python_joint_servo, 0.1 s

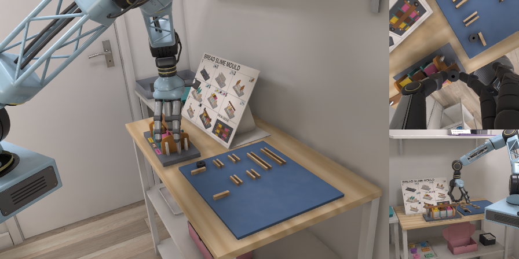R joints 60 54 69 116 -62 59 -163, 630 -103 140, 0 0 -100, -92 -40 0, 23, tips 0 -27 176, 30 94 176, 0 20 178, -30 96 176. Torso joints 495. Camera -215 -858 633, 71 57 -42, 58 -81 -11
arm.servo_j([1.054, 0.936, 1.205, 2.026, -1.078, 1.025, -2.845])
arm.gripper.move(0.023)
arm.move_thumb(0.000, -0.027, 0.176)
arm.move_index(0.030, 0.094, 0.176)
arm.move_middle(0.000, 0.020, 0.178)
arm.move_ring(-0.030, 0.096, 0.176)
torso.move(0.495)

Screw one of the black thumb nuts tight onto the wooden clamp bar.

arm.servo_j([1.048, 0.939, 1.200, 2.027, -1.083, 1.020, -2.839])
arm.gripper.move(0.009)
arm.move_thumb(0.000, -0.014, 0.172)
arm.move_middle(0.000, 0.001, 0.171)
